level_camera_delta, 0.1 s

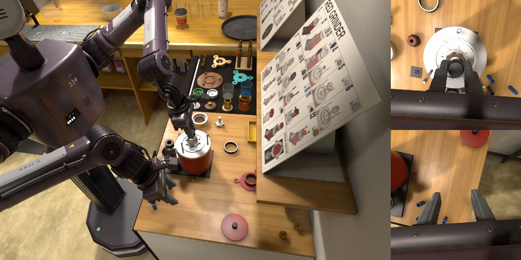R -117 660 324, 37 93 5, 14 0 -99, 47. L -62 656 553, 21 98 -3, -16 0 -99, 24. Base. Camera 856, -6 76 65, 100 7 0

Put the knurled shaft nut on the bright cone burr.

R500500500 L500503500500500500476 B500500500
